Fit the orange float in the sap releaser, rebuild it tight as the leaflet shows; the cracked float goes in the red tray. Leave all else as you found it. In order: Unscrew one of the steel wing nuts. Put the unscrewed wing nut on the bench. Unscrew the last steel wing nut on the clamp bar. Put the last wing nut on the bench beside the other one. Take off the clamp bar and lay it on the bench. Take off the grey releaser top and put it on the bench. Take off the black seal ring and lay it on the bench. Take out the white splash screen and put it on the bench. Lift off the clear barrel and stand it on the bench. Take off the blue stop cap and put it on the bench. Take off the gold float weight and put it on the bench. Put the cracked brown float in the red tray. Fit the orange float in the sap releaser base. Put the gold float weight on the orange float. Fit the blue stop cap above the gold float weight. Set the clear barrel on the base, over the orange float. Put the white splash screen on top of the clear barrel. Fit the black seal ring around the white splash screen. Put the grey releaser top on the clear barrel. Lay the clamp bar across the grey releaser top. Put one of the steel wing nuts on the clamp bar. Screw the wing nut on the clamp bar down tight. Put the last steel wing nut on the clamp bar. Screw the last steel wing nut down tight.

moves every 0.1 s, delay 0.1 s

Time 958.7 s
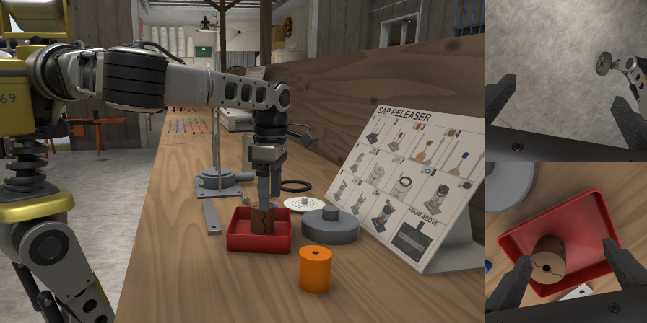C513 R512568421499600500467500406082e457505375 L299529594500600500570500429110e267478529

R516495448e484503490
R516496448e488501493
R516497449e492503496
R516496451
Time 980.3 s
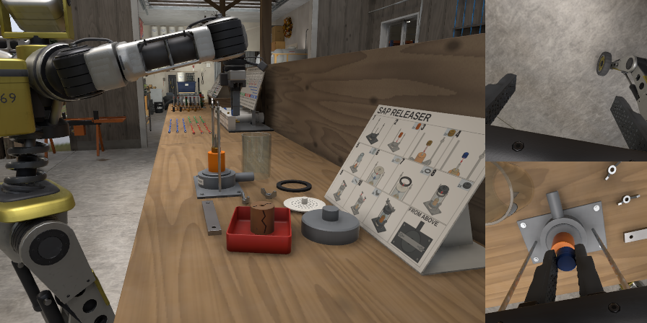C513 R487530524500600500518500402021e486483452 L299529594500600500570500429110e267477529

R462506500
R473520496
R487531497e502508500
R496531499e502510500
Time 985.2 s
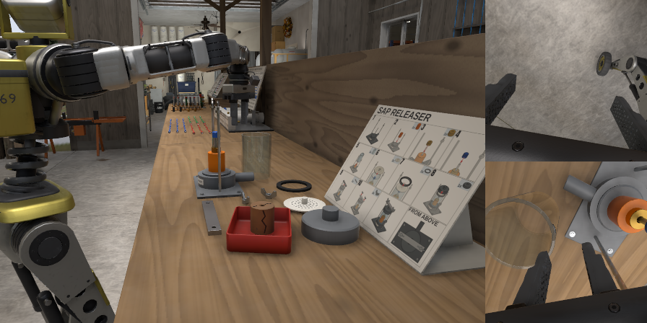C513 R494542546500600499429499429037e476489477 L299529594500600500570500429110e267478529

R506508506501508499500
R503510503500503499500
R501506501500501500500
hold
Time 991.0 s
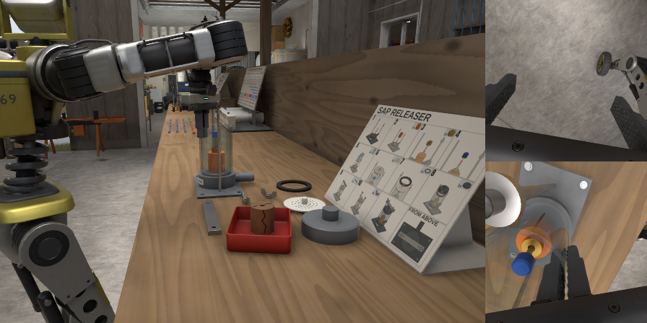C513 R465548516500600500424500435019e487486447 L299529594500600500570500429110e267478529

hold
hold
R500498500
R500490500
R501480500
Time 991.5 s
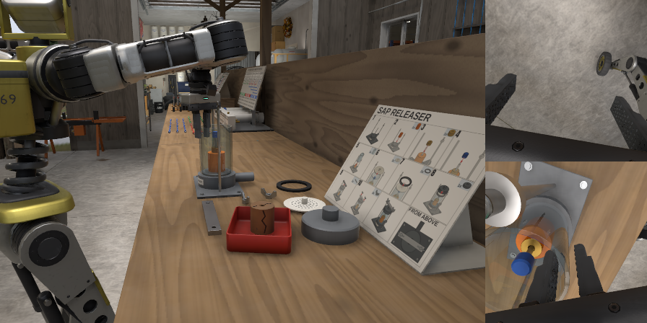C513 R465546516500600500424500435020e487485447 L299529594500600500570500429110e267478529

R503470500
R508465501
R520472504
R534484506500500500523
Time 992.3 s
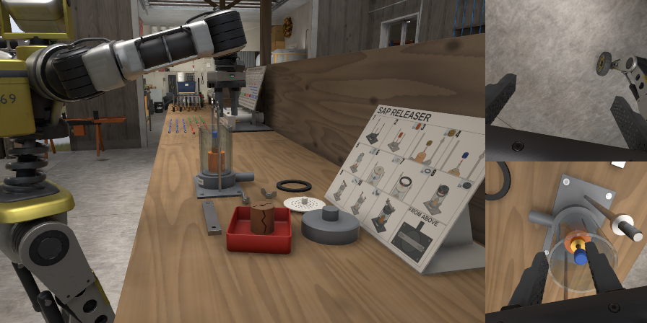C513 R489533517500600500424500435043e487482445 L299529594500600500570500429110e267478529

R540515476
R537518470
R536520467
R536520466
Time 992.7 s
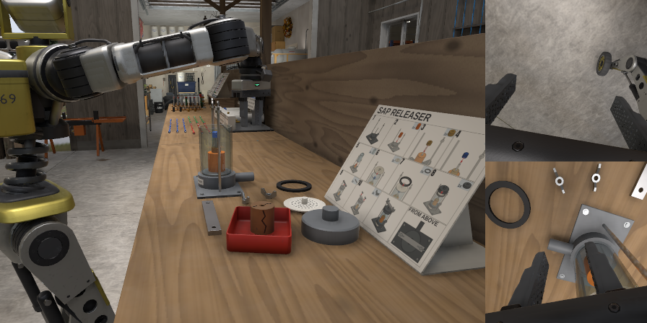C513 R506541505500600500424500435043e488488435 L299529594500600500570500429110e267478529

R535520466
R535520466
R535520466e499508483
R535520467e499507487
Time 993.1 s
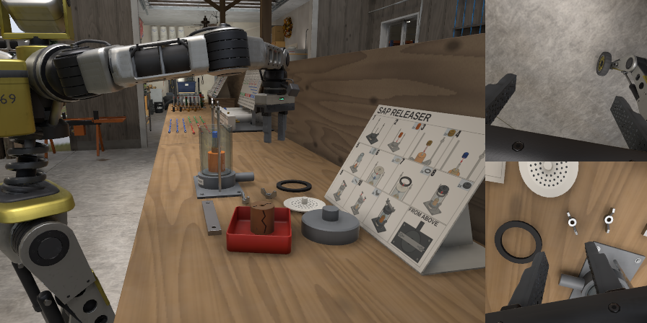C513 R522549490500600501424500435043e488492426 L299529594500600500570500429110e267478529

R531523470e499508490
R526528475
R519534482
R512536489
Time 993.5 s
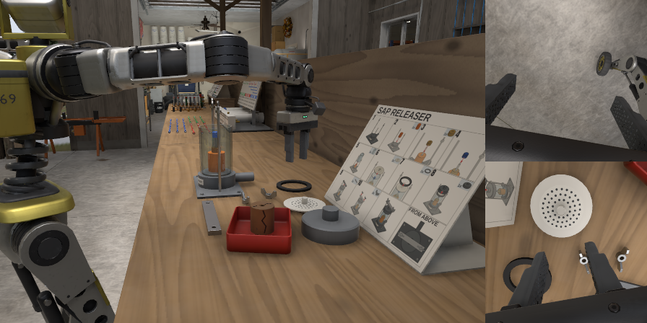C513 R533562479500600500424500435043e488497423 L299529594500600500570500429110e267478529

R506530494
R503521498
R501511500
hold
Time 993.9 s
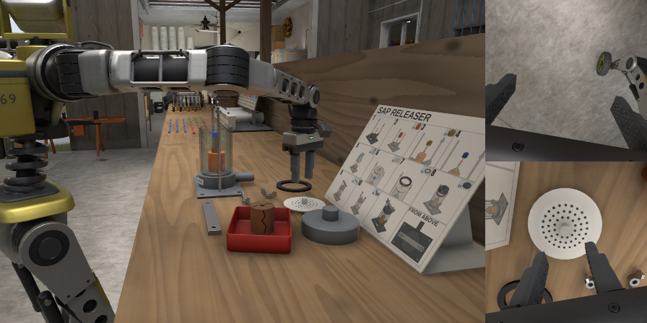C513 R535572478500600500424500435043e489501424 L299529594500600500570500429110e267478529

hold
R500500500
R500502500
R502510497
R504519494
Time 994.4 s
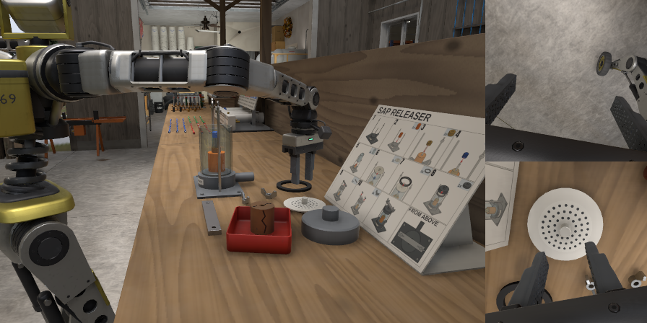C513 R535572477500600500424501435043e489502425 L299529594500600500570500429110e267478529

R504525494
R503527496
R501521498
R500514499
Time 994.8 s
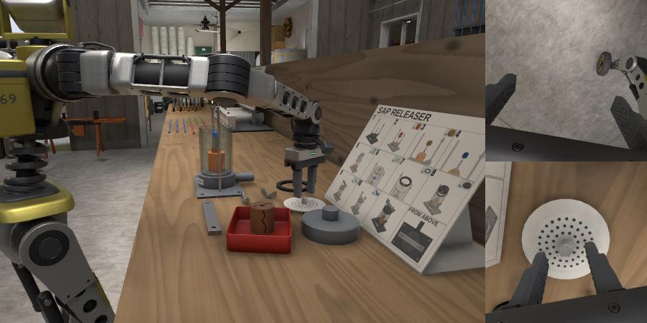C513 R537583475500600500424500435043e489506426 L299529594500600500570500429110e267478529

R500506500
R500502500
hold
R500500500499500500460
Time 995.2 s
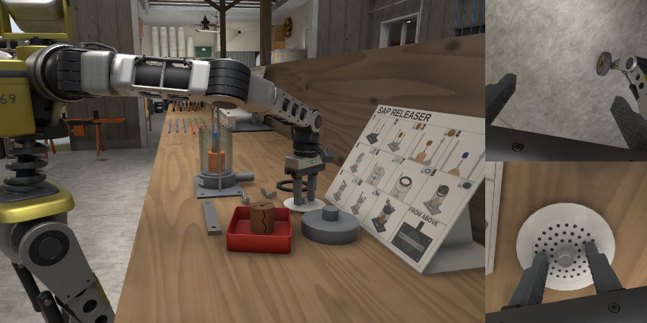C513 R537586475500600500424500435043e489507427 L299529594500600500570500429110e267478529

R500500500499500500460
R500499500500500500477
hold
R500494500
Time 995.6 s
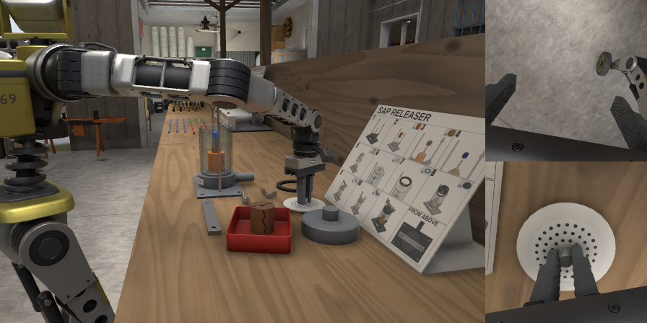C513 R537586475500600500424500435014e489507427 L299529594500600500570500429110e267478529

R500485501
R499473503
R496463506
R491458512
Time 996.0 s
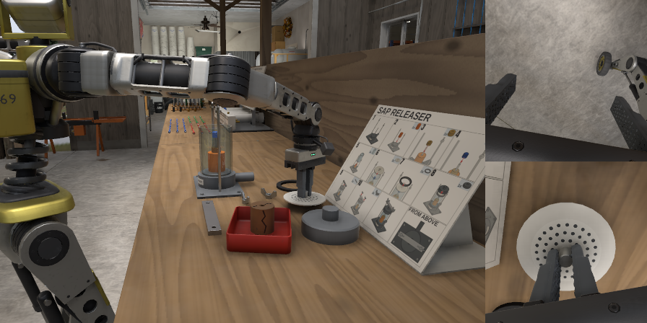C513 R536577476500600500424500435014e489503425 L299529594500600500570500429110e267478529

R486460519e500482502
R482464526e500482507
R478468533
R474470536
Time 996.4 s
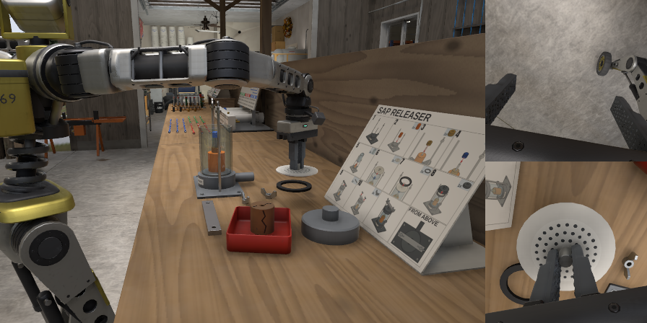C513 R530560485501600500424500435014e489495427 L299529594500600500570500429110e267478529

R473471538
R473472538
R474472538
R474472538
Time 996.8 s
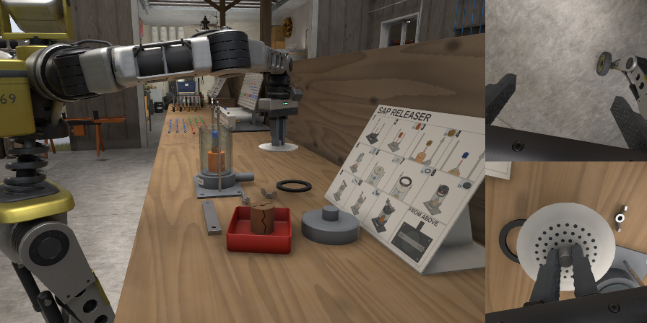C513 R518548502500600500424500435014e489490437 L299529594500600500570500429110e267478529

R474472538
R473472537e494485531
R472472536e492484531
R469476531e491484525
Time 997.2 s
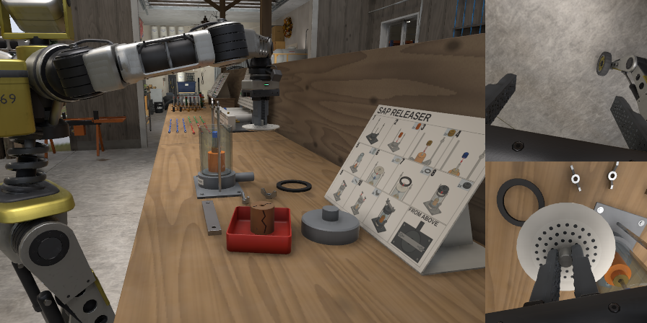C513 R506535518500600500424500435014e486484451 L299529594500600500570500429110e267478529

R465482522e493488516
R459488511
R453493501
R455500496
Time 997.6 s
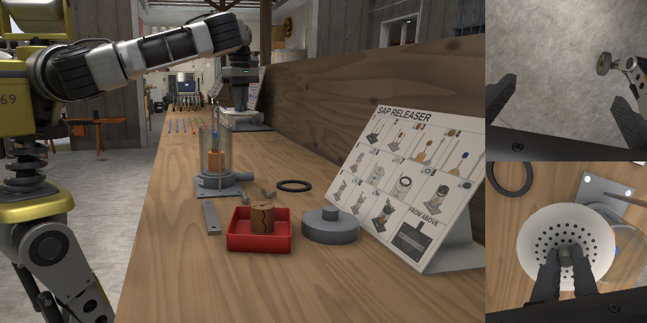C513 R489528526501600500424500435014e484479454 L299529594500600500570500429110e267478529

R462509494
R474516495
R488518497
R496514499
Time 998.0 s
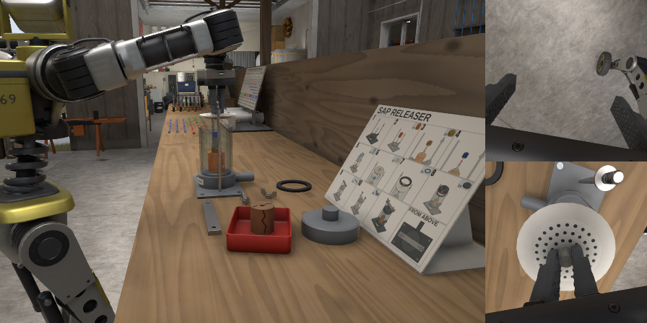C513 R475533524500600500424500435014e485481452 L299529594500600500570500429110e267478529

R499507500
hold
hold
hold
R501503500
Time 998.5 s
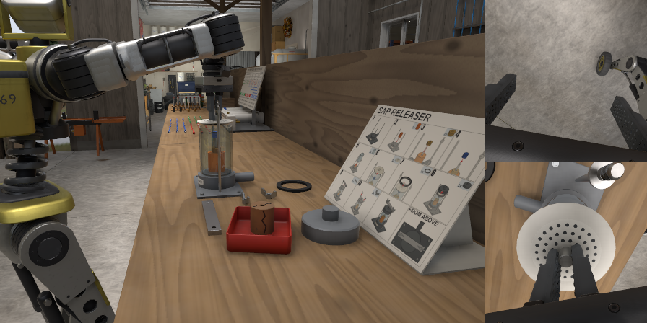C513 R475535524500600500424500435014e485482452 L299529594500600500570500429110e267478529

R501507500
R500509500
R500507500
R500504500
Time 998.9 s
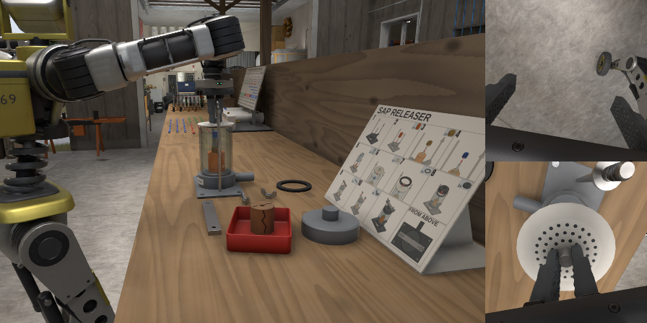C513 R475538524500600500424500435014e485483452 L299529594500600500570500429110e267478529

hold
hold
R500501500500500500516
hold
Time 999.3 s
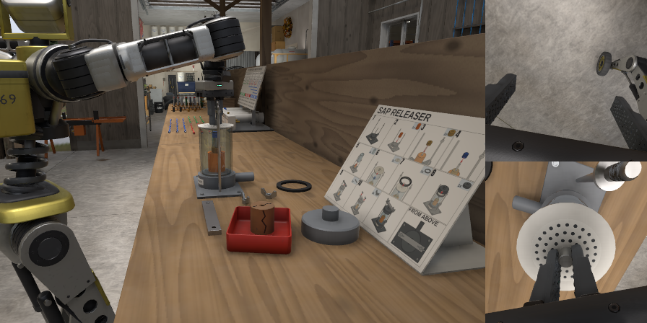C513 R475539524500600500424500435016e485483452 L299529594500600500570500429110e267478529

hold
hold
R500494500
R500484500
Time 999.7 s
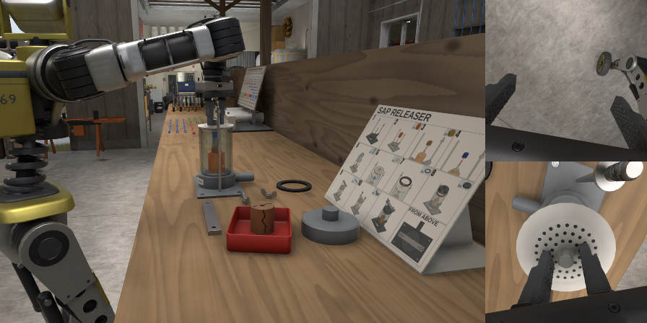C513 R475538524500600500424500435030e485483452 L299529594500600500570500429110e267478529

R504480501
R513483502
R526491503500500500510
R540499504e500501503
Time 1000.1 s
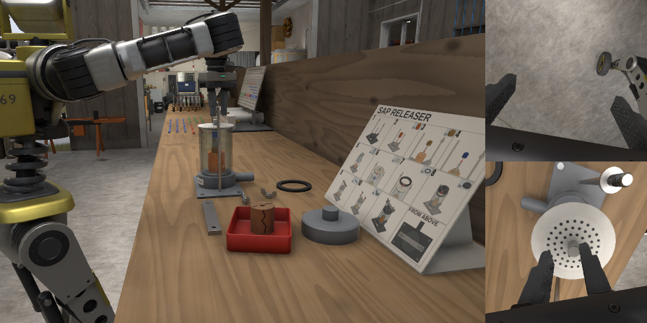C513 R481531525500600500424500435032e485481453 L298529594500600500570500429110e267478529

R548508500e501504502
R549516494
R549522488
R548525485
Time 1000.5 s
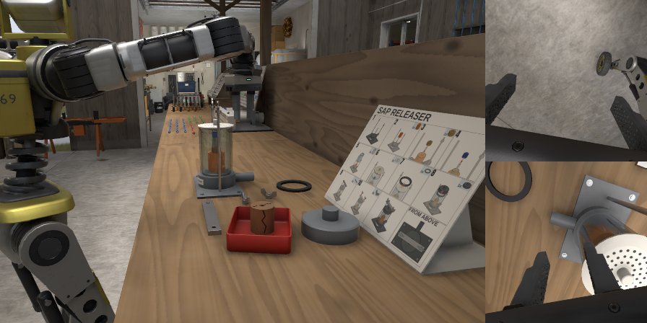C513 R502537523500600500424500435040e486485452 L299529594500600500570500429110e267478529

R544528485
R539530487
R533534490
R526539492
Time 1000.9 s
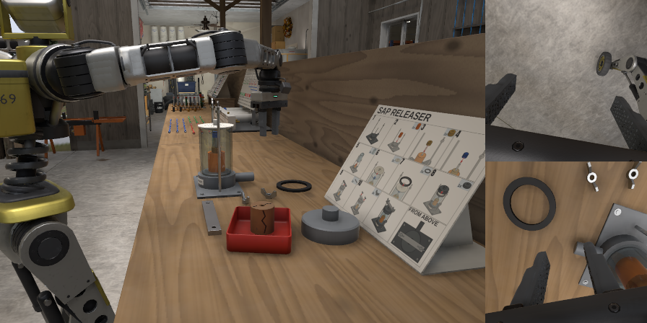C513 R519551517500600500424500435040e487493453 L299529594500600500570500429110e267478529

R519543494
R512546497
R506541499
R502531500
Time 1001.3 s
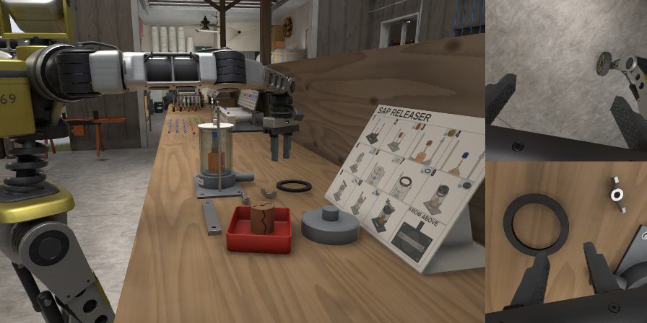C513 R525570515500600500424500435040e487502455 L299529594500600500570500429110e267478529

R500519500
hold
R500501500
hold
